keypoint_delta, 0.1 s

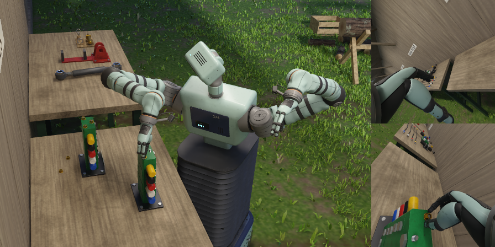R -116 926 1335, -3 100 0, -35 -1 -94, 8, tips 9 25 105, 17 54 105, 5 38 59. L 346 758 1261, -15 94 -30, 43 33 84, 81, tips 13 11 103, 20 -88 105, 5 -90 105. Base. Camera 1157, 2 51 86, 100 -4 0

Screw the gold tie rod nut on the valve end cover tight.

R500500500497500493503500507t493506499i507494500m500500500 L500500500500500500500500500t500500500i500498499m500500500 B500500500
